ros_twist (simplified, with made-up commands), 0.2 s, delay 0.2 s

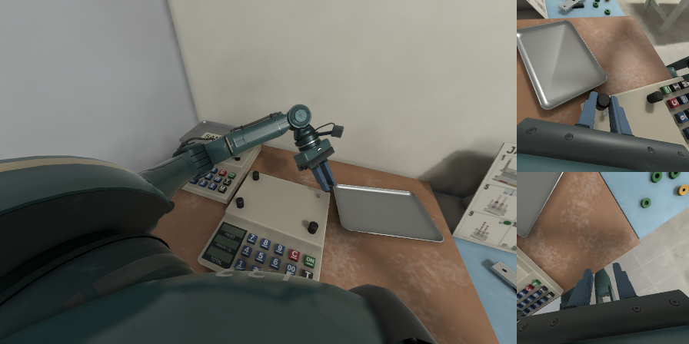R 312 -260 213, 1 0 -100, -20 -98 0, 34. L 487 58 122, -20 -67 -71, -96 28 1, 20. Base. Camera 98 45 495, 60 39 -70, 55 -84 0

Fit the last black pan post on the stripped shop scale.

right_twist: {linear: {x: 0.000, y: 0.000, z: 0.000}, angular: {x: 0.00, y: 0.00, z: 0.00}}
right_gripper: {position: 0.034}
left_twist: {linear: {x: 0.000, y: 0.000, z: 0.000}, angular: {x: -0.04, y: 0.00, z: -0.05}}
left_gripper: {position: 0.010}
cmd_vel: {linear: {x: 0.000, y: 0.000}, angular: {z: 0.00}}
